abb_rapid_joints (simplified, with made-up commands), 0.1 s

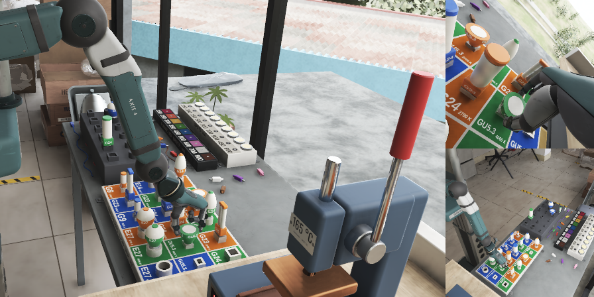R joints -89 68 94 -19 0, 56 588 87, 0 0 -100, 2 100 0, 31, tips 15 15 124, 15 76 125, 6 45 63. Torso joints 936. Base. Camera 958 204 787, -81 41 -42, 41 91 10
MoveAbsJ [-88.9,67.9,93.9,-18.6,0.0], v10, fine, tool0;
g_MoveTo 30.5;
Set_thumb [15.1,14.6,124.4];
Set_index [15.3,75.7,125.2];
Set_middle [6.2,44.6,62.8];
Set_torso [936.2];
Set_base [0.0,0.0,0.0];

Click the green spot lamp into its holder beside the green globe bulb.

MoveAbsJ [-89.0,67.8,94.1,-18.9,0.1], v20, fine, tool0;
g_MoveTo 16.8;
Set_thumb [15.1,13.7,124.4];
Set_index [15.3,74.7,125.2];
